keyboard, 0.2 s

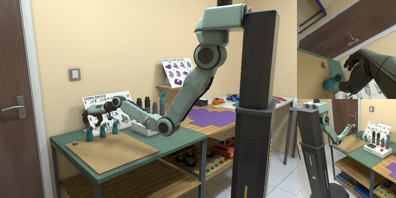R -373 439 1369, -34 84 42, -92 -39 2, 51, tips 19 21 148, 31 91 150, 8 91 150, -13 48 80. Base. Camera 584, 0 21 98, 100 2 0

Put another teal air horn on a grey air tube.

> a2 f4 w2
